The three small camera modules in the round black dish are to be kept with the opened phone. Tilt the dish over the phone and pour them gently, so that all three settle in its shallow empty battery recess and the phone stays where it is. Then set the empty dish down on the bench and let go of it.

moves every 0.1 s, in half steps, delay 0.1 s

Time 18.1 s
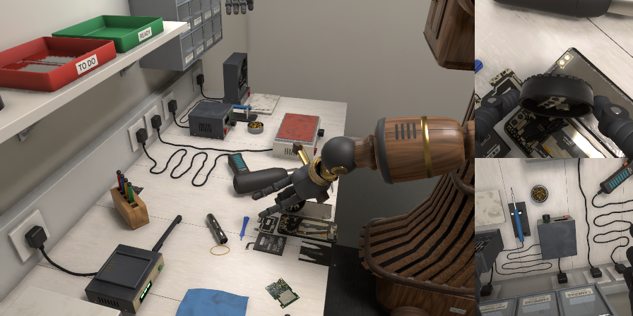C533 R502555551504599487469489406126t500425645i523574647m500574647r477574647e584518564 L532646429471583547591507542061t500542645i523397629m500463648r477397629e625567379

L512514481523500510500
L514516473529500512500
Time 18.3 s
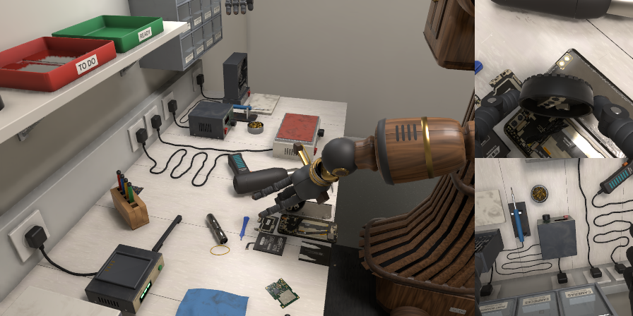C533 R502555551504599487469489406126t500425645i523574647m500574647r477574647e584518564 L533647428469578554590507542061t500542645i523397629m500463648r477397629e627566378

L513516467530500513500
L513516467529498515500
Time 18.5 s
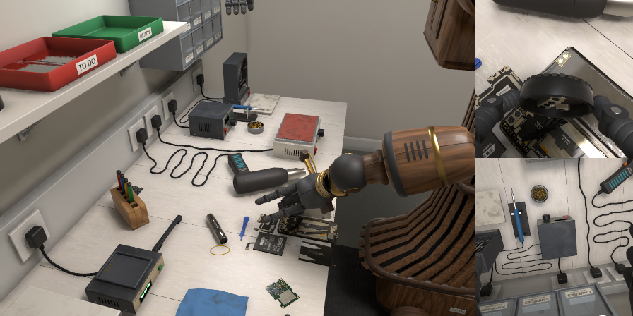C533 R502555551504599487469489406126t500425645i523574647m500574647r477574647e584518564 L534648425466572560590507543061t500542645i523397629m500463648r477397629e628566378

L509514475527498514500
L506510482526500512500
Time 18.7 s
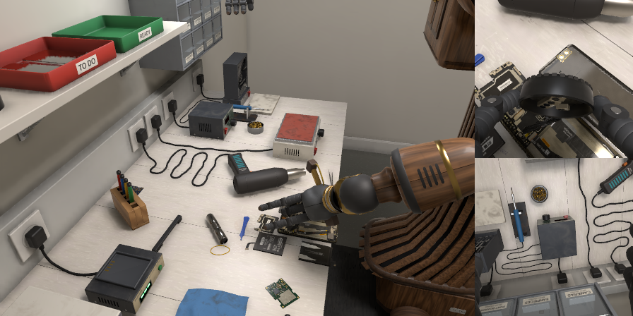C533 R502555551504599487469489406126t500425645i523574647m500574647r477574647e584518564 L535649422462564567589507544061t500542645i523397629m500463648r477397629e630569379

L504506488524500511500
L505506491521500509500
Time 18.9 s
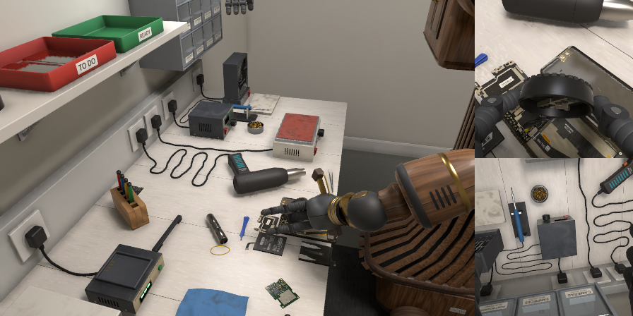C533 R502555551504599487469489406126t500425645i523574647m500574647r477574647e584518564 L535650421459555573589507545061t500542645i523397629m500463648r477397629e631572381

L505506491518500509500
L505506491518500509500
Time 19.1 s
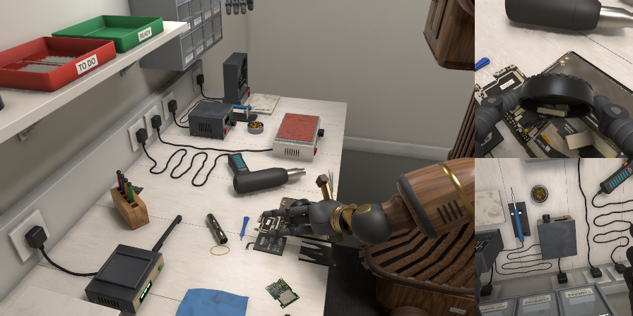C533 R502555551504599487469489406126t500425645i523574647m500574647r477574647e584518564 L536650420457548576589506546061t500542645i523397629m500463648r477397629e631575383

L505508491520500507500
L503508492520500507500
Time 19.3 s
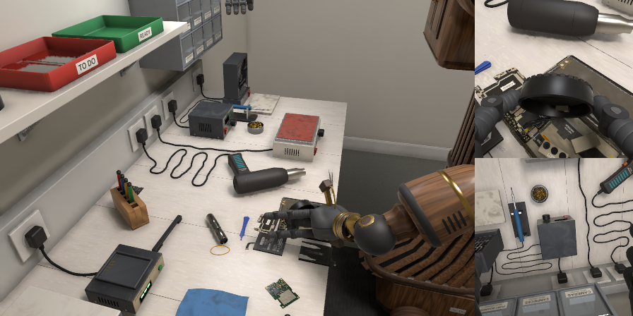C533 R502555551504599487469489406126t500425645i523574647m500574647r477574647e584518564 L536650419456539580589506546061t500542645i523397629m500463648r477397629e631579385

L503508492517500508500
L503508492517500508500
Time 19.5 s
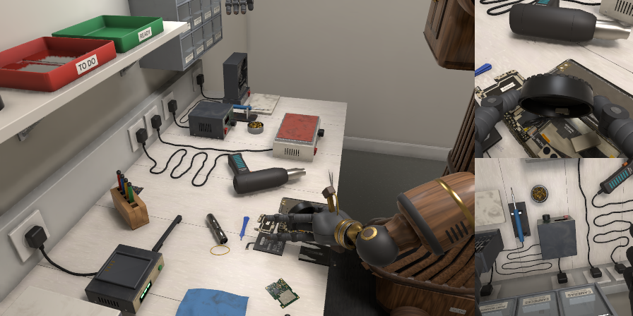C533 R502555551504599487469489406126t500425645i523574647m500574647r477574647e584518564 L536651419455534582588505546061t500542645i523397629m500463648r477397629e630582388

L502508491520500507500
L502508491520500507500
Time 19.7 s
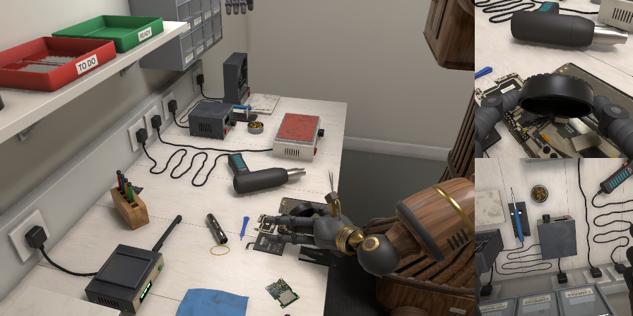C533 R502555551504599487469489406126t500425645i523574647m500574647r477574647e584518564 L537651418454528584588505547061t500542645i523397629m500463648r477397629e628586391

L503508492517500508500
L502502494514500505500
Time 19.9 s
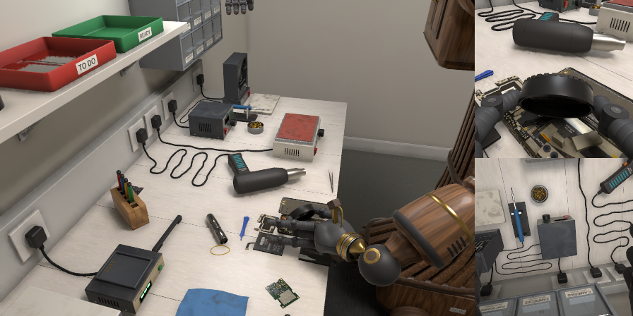C533 R502555551504599487469489406126t500425645i523574647m500574647r477574647e584518564 L537652418453520586588504547061t500542645i523397629m500463648r477397629e626588395

L501496496508500503500
L499490502
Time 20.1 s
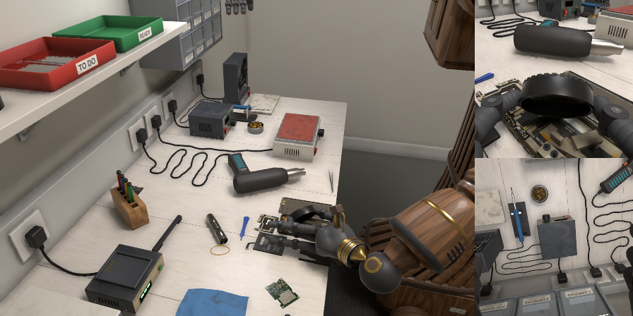C533 R502555551504599487469489406126t500425645i523574647m500574647r477574647e584518564 L537651417453515587588504547061t500542645i523397629m500463648r477397629e625589396

L497484508498500499500
L495484509492500497500
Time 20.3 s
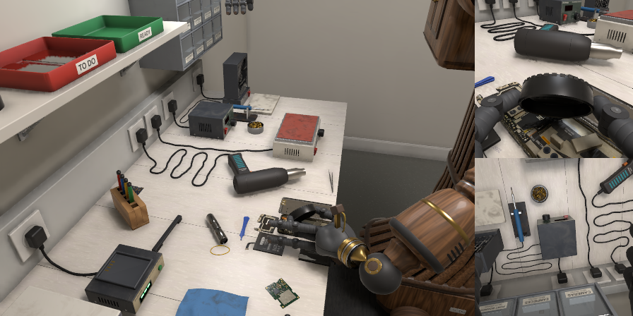C533 R502555551504599487469489406126t500425645i523574647m500574647r477574647e584518564 L537649418453515587588504547061t500542645i523397629m500463648r477397629e626588394

L495488509488500496500
L497490508486500495500
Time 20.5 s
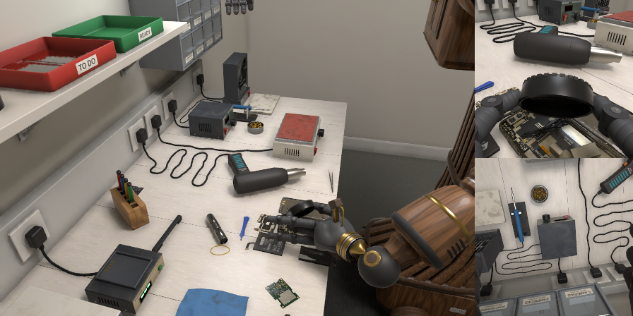C533 R502555551504599487469489406126t500425645i523574647m500574647r477574647e584518564 L536648419453519586588504547061t500542645i523397629m500463648r477397629e628585391

L497492508486500495500
L497494508485500493500
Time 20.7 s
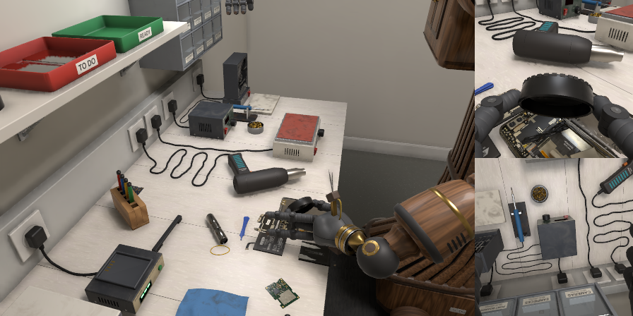C533 R502555551504599487469489406126t500425645i523574647m500574647r477574647e584518564 L536647420454525585588505547061t500542645i523397629m500463648r477397629e630582388

L498492509483500492500
L497492508482500491500
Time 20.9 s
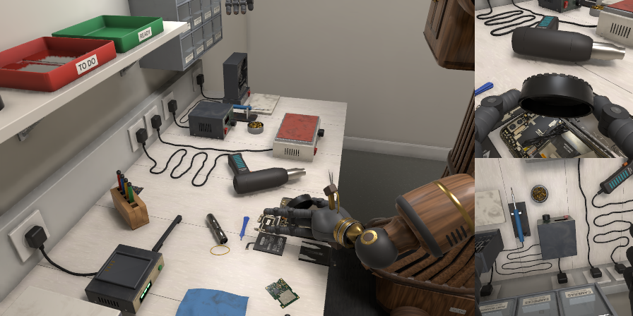C533 R502555551504599487469489406126t500425645i523574647m500574647r477574647e584518564 L535646421454531583588505547061t500542645i523397629m500463648r477397629e631578385

L497492508482500491500
L497492508480500493500
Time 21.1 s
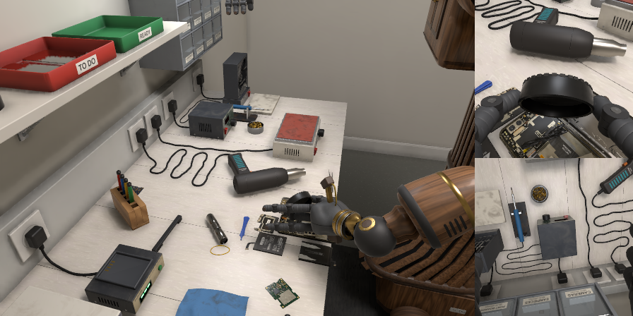C533 R502555551504599487469489406126t500425645i523574647m500574647r477574647e584518564 L535645422455539581589505546061t500542645i523397629m500463648r477397629e631574382

L495494509479500491500
L495494509477500490500
